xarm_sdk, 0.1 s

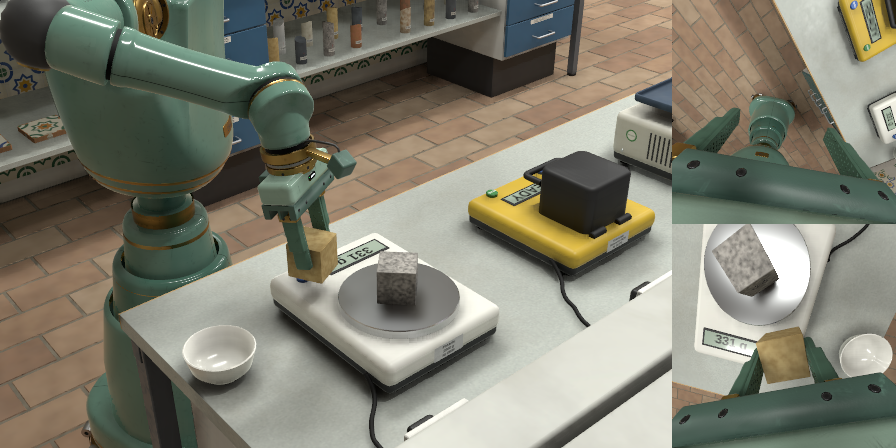R 398 -539 125, 18 -3 -98, -30 -95 -2, 50. L 475 -26 343, 0 0 -100, 0 -100 0, 110. Camera 568 -1512 745, -12 85 -51, 99 12 -3
right.set_servo_cartesian([398.4, -539.2, 125.3, -178.8, -10.2, -17.8])
right.set_gripper_position(385)
left.set_servo_cartesian([474.6, -25.6, 343.3, -180.0, 0.1, 0.0])
left.set_gripper_position(850)

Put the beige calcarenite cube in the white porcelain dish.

right.set_servo_cartesian([357.7, -577.8, 116.9, -179.4, -9.8, -20.4])
right.set_gripper_position(307)
left.set_servo_cartesian([474.5, -25.5, 343.2, -180.0, 0.0, 0.0])
